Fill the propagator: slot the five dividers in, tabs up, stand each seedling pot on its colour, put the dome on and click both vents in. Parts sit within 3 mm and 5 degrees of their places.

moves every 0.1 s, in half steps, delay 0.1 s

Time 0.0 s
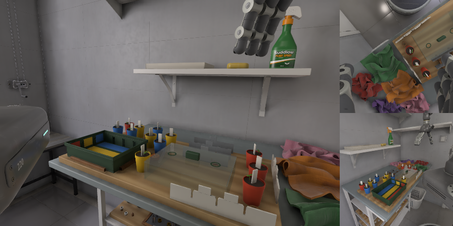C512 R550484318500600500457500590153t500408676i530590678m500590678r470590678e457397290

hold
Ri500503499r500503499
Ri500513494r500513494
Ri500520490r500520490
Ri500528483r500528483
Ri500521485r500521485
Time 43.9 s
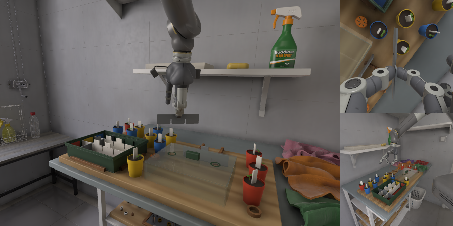C512 R502530404496597523478477595000t500487675i530597675m500507677r470597675e471417307

R372502479494442501500
R375502478493440500500i500498501r500498501
R373500480494440499500
R372500481494442499500
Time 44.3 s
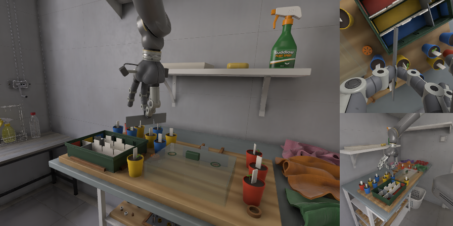C512 R474530398489598515438481576000t500487675i530595676m500507677r470595676e464411305

R376504479496444500500
R391524481496450500500
R412544485497460498500e507510523
R446550492498476499500
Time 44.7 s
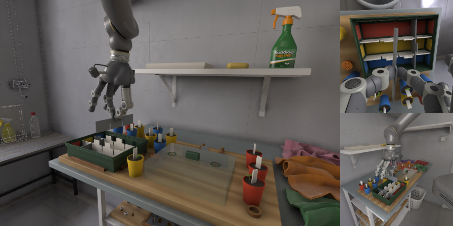C512 R450535394487599508414485549000t500487675i530595676m500507677r470595676e461410307

R479546496499490502500
R496528500
hold
hold
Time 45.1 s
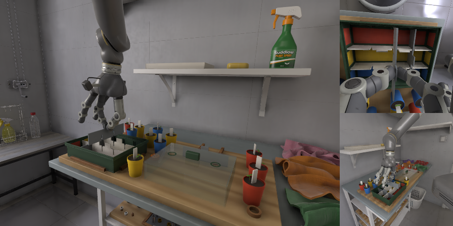C512 R448542393486599506412485545000t500487675i530595676m500507677r470595676e464413311

R501498498
hold
hold
R501508503496500500500
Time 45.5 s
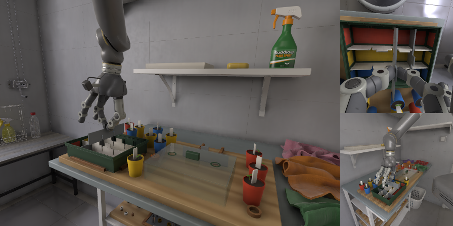C512 R448542393486599507412485545000t500487675i530595676m500507677r470595676e464413311

R500518504492502502500
R500522504494502501500
R502518501
R500510500
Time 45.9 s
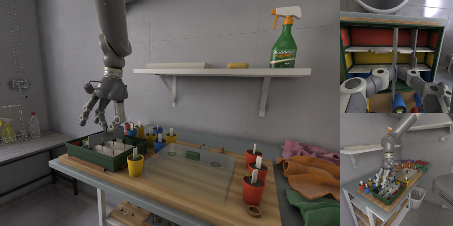C512 R448546394486599503412486546000t500487675i530595676m500507677r470595676e466416315

R502508504
R502508504
R500510500
R499514497505500496500
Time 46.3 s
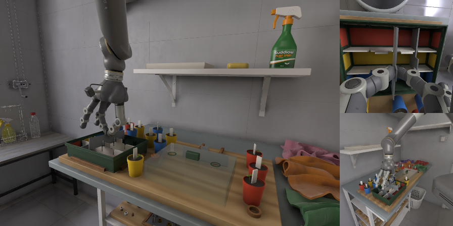C512 R448548394486599503412486546000t500487675i530595676m500507677r470595676e466417316

R497518493510500495500
R498522496
R498528499
R500526500
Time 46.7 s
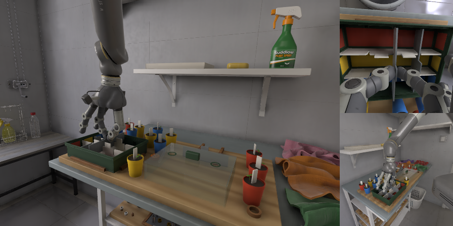C512 R447553394488599507412486546000t500487675i530595676m500507677r470595676e466417317

R501520498
R500512500
R500508500
R500504500
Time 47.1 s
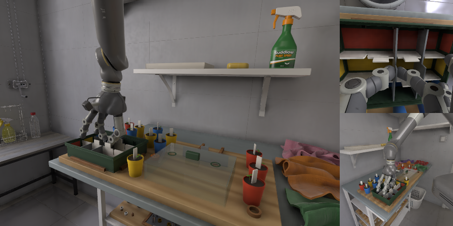C512 R448556394488599507412486546000t500487675i530595676m500507677r470595676e467419319

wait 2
Rt500507497m500491496
Rt500499500m500499500
Rt500498500m500501500
Rt500497500m500502500
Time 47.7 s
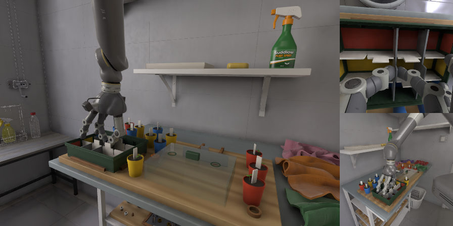C512 R447556394488599507412486545000t500486675i530595676m500509678r470595676e467419319

Rt500496500m500503500
Rt500494500i500509496m500507500r500509496
Rt500496500i500517491m500507500r500519490
Rt500498500i500517490r500519489
